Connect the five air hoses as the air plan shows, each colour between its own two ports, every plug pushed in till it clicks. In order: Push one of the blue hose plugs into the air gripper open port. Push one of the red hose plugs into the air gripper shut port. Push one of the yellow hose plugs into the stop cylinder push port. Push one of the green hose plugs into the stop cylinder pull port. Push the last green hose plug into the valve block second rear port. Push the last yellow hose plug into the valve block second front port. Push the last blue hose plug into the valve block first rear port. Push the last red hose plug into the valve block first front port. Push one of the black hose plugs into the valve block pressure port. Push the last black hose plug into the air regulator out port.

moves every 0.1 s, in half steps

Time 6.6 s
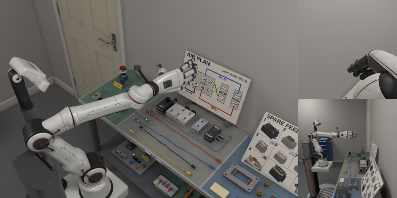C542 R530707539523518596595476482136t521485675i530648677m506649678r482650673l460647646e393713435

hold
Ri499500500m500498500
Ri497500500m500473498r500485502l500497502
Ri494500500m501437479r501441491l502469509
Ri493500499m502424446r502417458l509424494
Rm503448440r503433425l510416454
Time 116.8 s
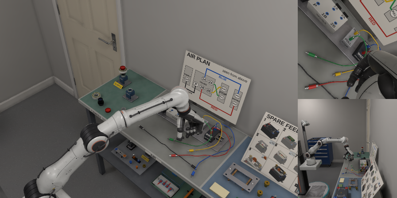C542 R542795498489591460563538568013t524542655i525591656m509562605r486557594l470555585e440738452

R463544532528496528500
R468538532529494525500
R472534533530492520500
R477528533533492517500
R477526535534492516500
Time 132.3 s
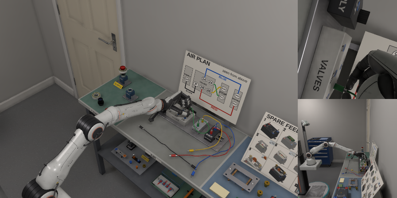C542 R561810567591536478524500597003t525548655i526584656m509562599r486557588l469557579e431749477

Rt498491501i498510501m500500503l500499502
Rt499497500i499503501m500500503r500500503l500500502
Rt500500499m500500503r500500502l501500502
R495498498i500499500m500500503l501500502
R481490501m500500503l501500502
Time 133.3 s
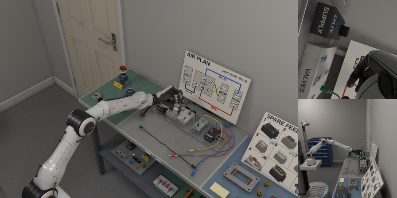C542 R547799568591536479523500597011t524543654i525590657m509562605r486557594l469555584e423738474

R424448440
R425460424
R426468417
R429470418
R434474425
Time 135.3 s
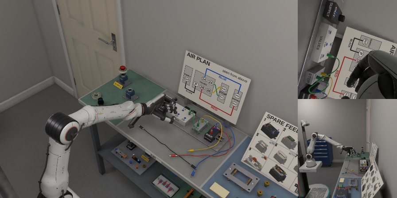C542 R538786531590537478524500597011t524543654i525590657m509562605r486557594l469555584e416710440

B524446500
B526443500
R499498498 B527439499
B527438499
B528437499
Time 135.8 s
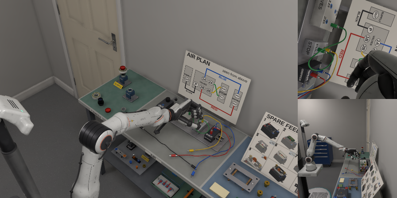C542 R572786520590537478524500597011t524543654i525590657m509562605r486557594l469555584e449710429

B528437499
B526440499
B525443499
B523447499
B522451500
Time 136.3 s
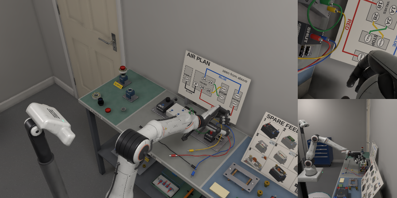C542 R606786508590537477524500597011t524543654i525590657m509562605r486557594l469555584e483710418

B519457500
B516464499
B512472499
B509480500
B505488500
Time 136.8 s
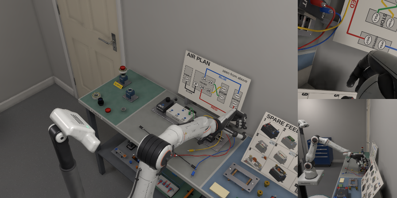C542 R622786502590537477524500597011t524543654i525590657m509562605r486557594l469555584e502710412

hold
hold
hold
hold
hold
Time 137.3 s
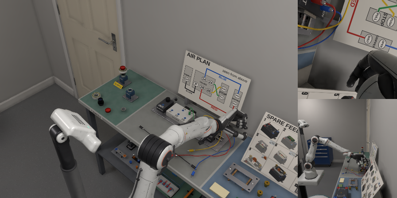C542 R623786502590537477525500597011t524543654i525590657m509562605r486557594l469555584e503710411

hold
hold
R500500483498506505500t500499500i500501500
R499504466495512509500
R502504450493518514500
R501508437490522517500
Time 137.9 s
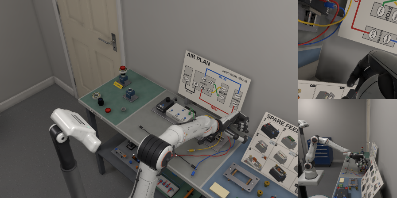C542 R623787495585541469532505595013t524542654i525591657m509562605r486557594l469555584e502709410

R499512432489524522500
R491518428488526524500
R482522434490524528500
R473524442490520530500
R465528449490518534500
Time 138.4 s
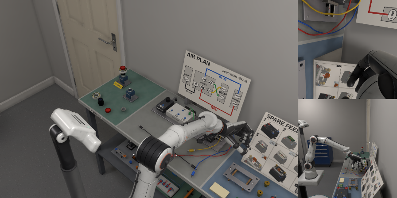C542 R617794476563556447547526584013t524542654i525591657m509562605r486557594l469555584e502708407

R459530456491516536500
R454532465492512535500
R448532471496510538500
R442532480498508539500
R440530489500504539500
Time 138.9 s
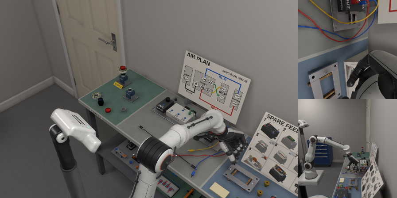C542 R603803468540570440543543579013t524542654i525591657m509562605r486557594l469555584e502708407

R437530499505502539500
R437528504507500538500
R437526510508498538500
R438524518512496536500
R439518526516494535500
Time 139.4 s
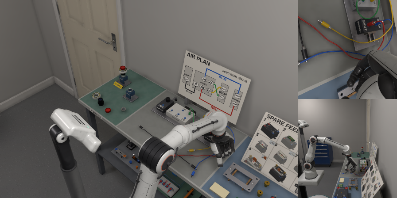C542 R583813473514584447522549584013t524542654i525591657m509562605r486557594l469555584e504709407

R441514530518494534500
R445510535520494533500
R446508538523492532500
R450502543526492528500
R455498544527492526500
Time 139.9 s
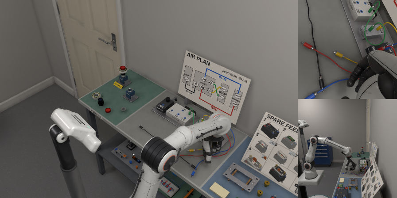C542 R569815483496593463504537593013t524542654i525591657m509562605r486557594l469555584e506709408

R461492548529492525500
R465490548532492522500
R468490549532492522500
R467498547532494520500
R475522540526496516500
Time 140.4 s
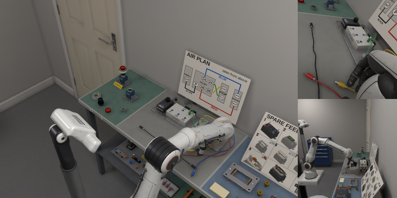C542 R559814499480597489491510599013t524542654i525591657m509562605r486557594l469555584e509711409

R481546527520496512500
R490552513512498508500
R496542501
R499522496
hold
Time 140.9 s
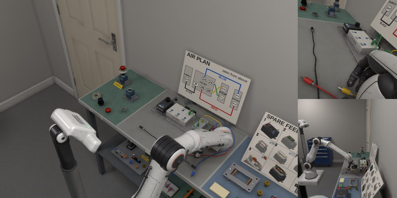C542 R556824503474597497488500599013t524542654i525591657m509562605r486557594l469555584e514714413

hold
hold
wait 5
R500500500
R501502504
R500506506
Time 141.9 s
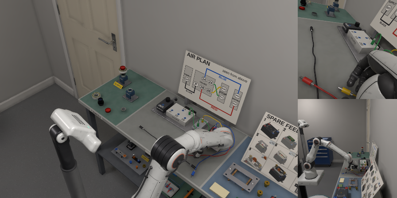C542 R556825504474597497489500599013t524542654i525591657m509562605r486557594l469555584e514714414

R500506504500502500500
R500506504
R500506506
R500508506
R500508504
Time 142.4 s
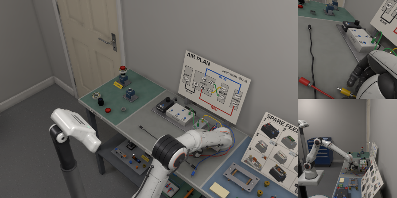C542 R556828506474597497489500599013t524542654i525591657m509562605r486557594l469555584e516715415

R500506504
R501506504
R501508504
R501508502
R499508503
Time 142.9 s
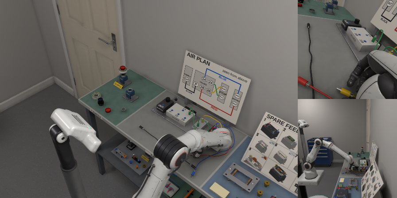C542 R557830508474597497489500599013t524542654i525591657m509562605r486557594l469555584e517717417

R501508504
R501508504
R499506503
R499506503
R499498496
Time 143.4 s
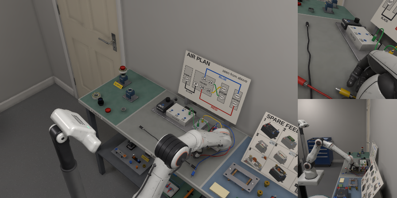C542 R557832509474597497489500599013t525542654i525590656m509562605r486557594l469555584e518717418

Rt500500501
hold
hold
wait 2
R499502498t500505500i500496500
Ri500495500
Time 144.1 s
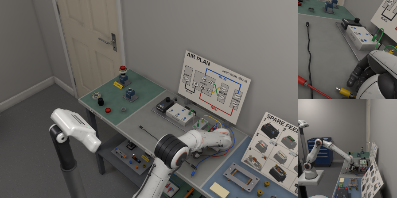C542 R557831508474597497489500599011t525543655i525590656m509562605r486557594l469555584e517717418

hold
R497502499t500502500i501495500
Ri501495500
Rt500502500i501495500
R499502496t499503500i500495500
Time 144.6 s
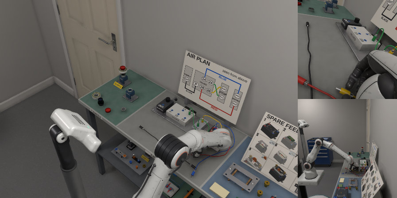C542 R557832509474597497489500599003t525548654i526582656m509562605r486557594l469555584e517717418

Rt499503500i500496500
Rt499503500i500496500
Rt500501500i500498500
Rt501504499i501495498m500500496r500501497l501501497
Rt501507497i502493496m500499495r500500496l501501496
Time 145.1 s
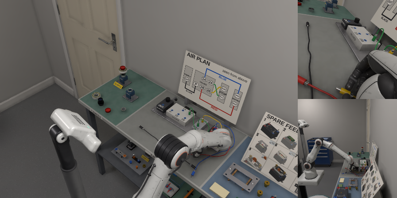C542 R557831508474597497489500599000t525550654i526579657m509562604r486557593l470556584e517717418

Rt500508497i501493496m500500495r500500496
Ri501493497m500500495r500500496l501501496
R499498498t501509497i501492496m500500495r500500496
R499480498t501511496i502490495m500500496r500501496l501501497
R498458501500500496500t501512495i502489494m500500496r500501496l500501497
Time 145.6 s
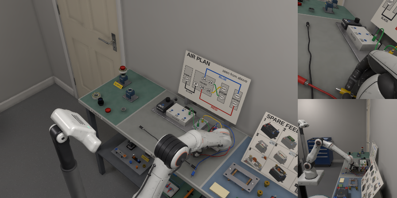C542 R557830508474597497489500599000t524551654i526578656m509561596r486557586l470557578e517717417

R497442508500502485500m500500496r500501496l500501497
R493436514499506475500t502510496i502490495m500500496r499501496l500501497
R490440519498506468500t502512495i502489494m500501497l500501497
R489442522499506464500m500502498r499502498
R489448522498506462500m500502498r500502498
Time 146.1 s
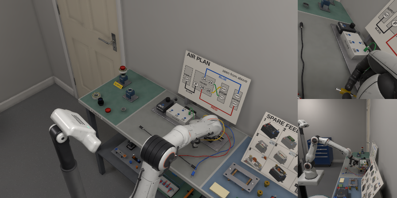C542 R556815512497600496495503600000t524551654i526578656m510563590r486559581l469559573e504709410

R489448526497506460500l500500499
R488452529498506462500r500502499
R487458533498506462500
R487466537499506464500
R488474539499506466500
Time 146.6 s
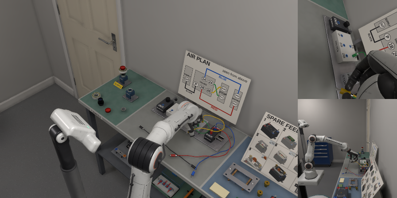C542 R555803521530595493503507600000t524552654i526578656m510564589r486561579l469559572e494707406

R488478539498506468500
R486480540498504468500
R487484542497504467500
R485486549499506466500
R485488555499506464500
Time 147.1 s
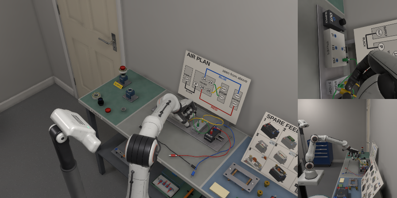C542 R553798533556582488511506599000t524552654i526578656m510564589r486561579l469559572e491708413

R484490558498506462500
R483490560499506460500
R484490562499506460500
R484492562499506460500
R486498562497506460500
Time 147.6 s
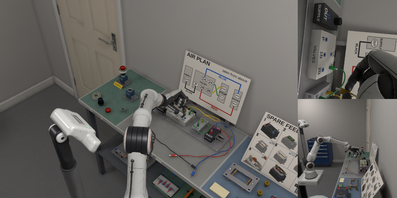C542 R550794550579559482519503598000t524552654i526578656m510564589r486561579l469559572e487716431

R489504560497506460500
R504528543499506466500
R519550525499504475500
R524554507499500486500
R521542498
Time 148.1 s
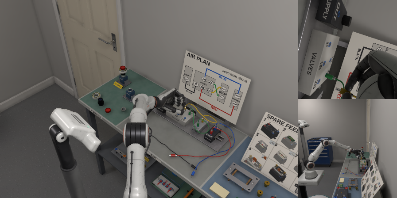C542 R552801560590538477525500597000t524552654i526578656m510564589r486561579l469559572e485729448

R512522493
R507508495t501508497i502492496
Rt500504498i501495498
hold
hold
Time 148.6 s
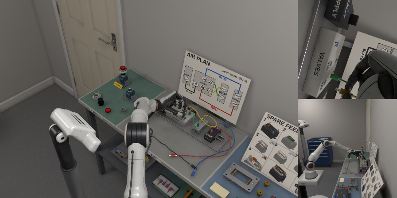C542 R554805560590537478524500597000t524551654i526578657m510564589r486561579l469559572e485730449

Rt501505498
hold
R500498496
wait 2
R501496497
hold
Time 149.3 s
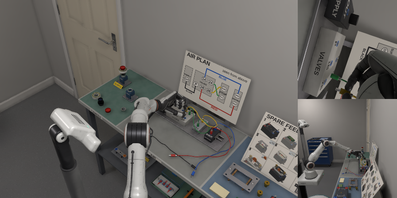C542 R554805560590537478524500597000t524551654i526578657m510564589r486561579l469559572e485730449

R501498497
R501512502
R500524506
R500526504
R500518500
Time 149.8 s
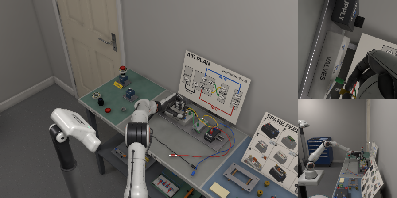C542 R554809561590537478524500597000t524551654i526578657m510564589r486561579l469559572e486733451

R501512497
R501508497
R501506497
R499506496
R499504496
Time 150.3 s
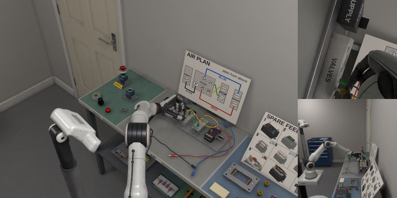C542 R554812561590537478524500597000t524551654i526578657m510564589r486561579l469559572e486734452

R499502498
R499500498
R499500496
R496500495
R496500495
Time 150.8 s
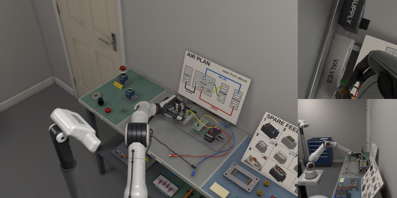C542 R553813561590537478524500597000t524551654i526578657m510564589r486561579l469559572e485734452

R496500495
Ri501494497
R499502496t501507497i502493496
R499506496t501508497i502492496
R499506496t501509496i502491495
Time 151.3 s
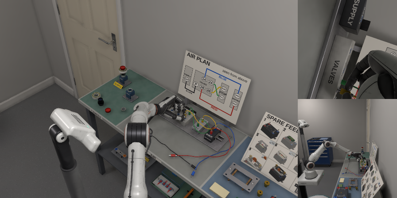C542 R553813561590537478524500597000t524552654i527578657m510564589r486561579l469559572e485734452

R500506496t501510495i501489494
Rt502511495i502488493
Ri502488494
hold
R500502496
